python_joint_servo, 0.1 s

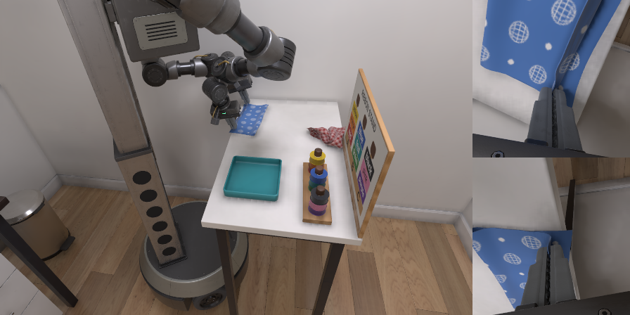R joints 51 -8 -122 95 -61 -62 130, 280 46 810, 34 16 -92, -83 51 -22, 2. L joints -10 2 -6 105 -4 -74 70, 413 218 812, 34 -5 -94, -80 50 -32, 2. Torso joints 907. Base. Camera -34 -901 1451, 24 73 -63, 93 -36 -6
right.servo_j([0.896, -0.140, -2.130, 1.660, -1.061, -1.086, 2.271])
right.gripper.move(0.002)
left.servo_j([-0.181, 0.027, -0.105, 1.831, -0.071, -1.292, 1.221])
left.gripper.move(0.002)
torso.move(0.907)
base.move(0.000, 0.000, 0.000)

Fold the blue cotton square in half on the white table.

right.servo_j([0.858, -0.147, -2.125, 1.644, -1.090, -1.173, 2.265])
right.gripper.move(0.000)
left.servo_j([-0.219, -0.018, -0.022, 1.841, -0.147, -1.219, 1.203])
left.gripper.move(0.005)
